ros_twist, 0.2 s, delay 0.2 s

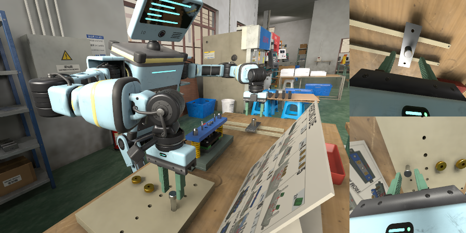R 531 -395 85, 0 0 -100, -100 -9 0, 35. L 491 324 94, 0 0 -100, 100 9 0, 62. Base. Camera 784 -653 377, -64 71 -28, 75 66 -6

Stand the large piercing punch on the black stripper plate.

right_twist: {linear: {x: -0.001, y: 0.000, z: -0.004}, angular: {x: 0.00, y: 0.00, z: 0.00}}
right_gripper: {position: 0.035}
left_twist: {linear: {x: 0.000, y: 0.000, z: 0.000}, angular: {x: 0.00, y: 0.00, z: 0.00}}
left_gripper: {position: 0.062}
cmd_vel: {linear: {x: 0.000, y: 0.000}, angular: {z: 0.00}}
